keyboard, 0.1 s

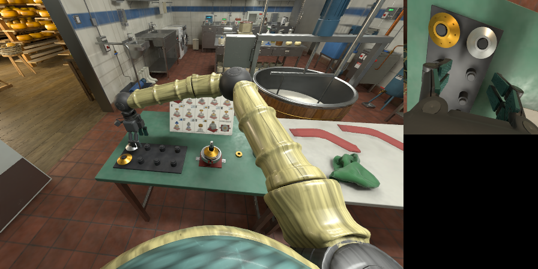R -341 559 570, 1 100 -1, 9 1 100, 84. Head -16 42. Camera 654, 0 68 74, 100 0 0

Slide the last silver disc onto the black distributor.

> a19 f3 w4
